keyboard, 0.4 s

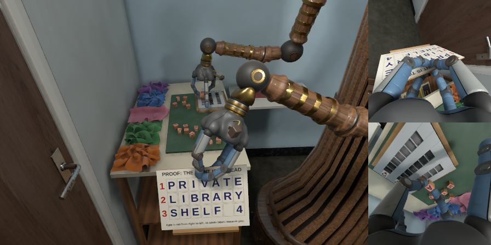R 55 608 1218, -14 98 15, -98 -12 -13, 19, tips 0 -19 179, 137 0 165, 0 20 179, -137 0 165. L 12 456 433, -50 76 -41, -61 -65 -46, 4, tips 0 12 175, 11 0 175, 0 -12 176, -11 -1 176. Base. Camera 1484, -5 55 83, 100 8 0

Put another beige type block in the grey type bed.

R> d6 f5 w1 k1 e5 j1 x15 L> x4
